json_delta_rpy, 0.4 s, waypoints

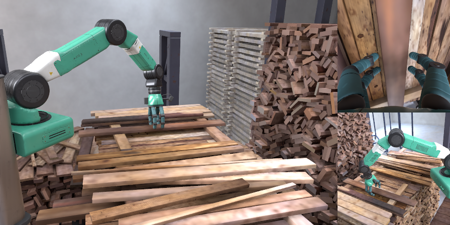R 588 -178 56, -18 -19 -97, -68 -68 26, 67, tips 18 -41 147, 18 42 147, -18 42 147, -18 -41 146. Camera -522 -881 542, 83 47 -31, 50 -86 2

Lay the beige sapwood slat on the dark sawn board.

{"arm": {"position": {"x": -0.7, "y": -1.2, "z": 27.8}, "rotation": {"roll": 0.1, "pitch": -0.1, "yaw": 0.0}, "thumb": {"thumb_x": 0.0, "thumb_y": 0.4, "thumb_z": -0.4}, "index": {"index_x": 0.0, "index_y": -1.2, "index_z": 0.1}, "middle": {"middle_x": 0.0, "middle_y": -1.3, "middle_z": 0.1}, "ring": {"ring_x": 0.0, "ring_y": -0.6, "ring_z": 0.0}}}
